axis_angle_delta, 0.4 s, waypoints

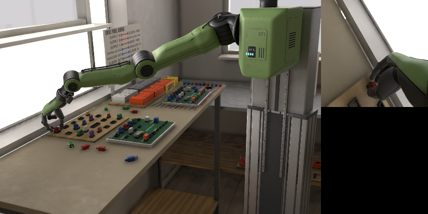R 566 -651 34, -20 -12 -97, 67 -74 -4, 21, tips 15 29 125, 23 64 126, 6 66 126, -10 40 66. Base. Camera 1311 617 545, -70 -65 -30, -67 74 -4

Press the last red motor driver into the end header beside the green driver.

position: 0.1 0.0 -0.4; rotation: 0.31 0.04 0.95 0.5; gripper: 0.5; thumb: 0.0 0.8 0.0; index: 0.0 -0.9 0.0; middle: 0.0 -0.9 0.0; ring: 0.0 0.0 0.0
